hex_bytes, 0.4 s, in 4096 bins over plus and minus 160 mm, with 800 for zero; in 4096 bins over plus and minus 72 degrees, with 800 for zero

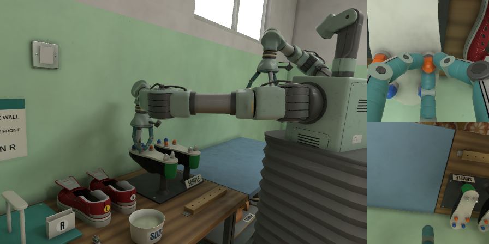R 373 39 1129, 0 100 0, -86 0 -51, 142, tips 0 -82 147, 71 41 147, -71 41 147. L -160 298 1020, 1 100 0, -11 0 -99, 14, tips 0 15 148, 12 -7 148, -13 -7 148. Base. Camera 483, 1 17 99, 100 -6 0

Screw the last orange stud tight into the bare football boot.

8008008008008008000008008008008008008008008008008097FC8037FB800D74FFF80078E7C678E8437AC89084D7AE800800800
